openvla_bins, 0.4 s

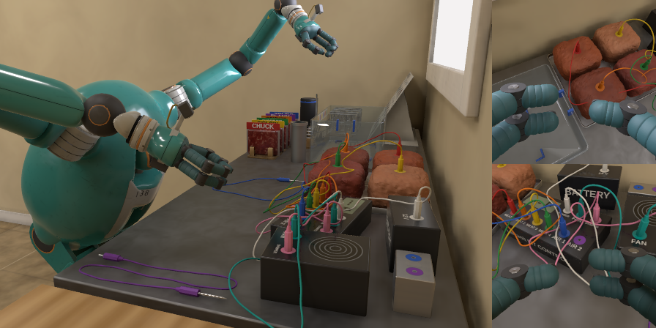R -29 18 718, 89 42 16, 4 28 -96, 22, tips 0 -20 130, 12 19 131, -12 19 131. L 245 -331 1222, 50 78 -37, -75 18 -64, 22, tips 0 20 130, 12 -20 131, -12 -19 130. Base. Camera 346, -1 -97 -26

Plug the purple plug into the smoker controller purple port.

86 132 119 137 132 213 46 128 128 128 128 128 128 128 128 128 128 128 128 128 128 128 45 128 128 128 128 128 128 128 128 128 128 128 128
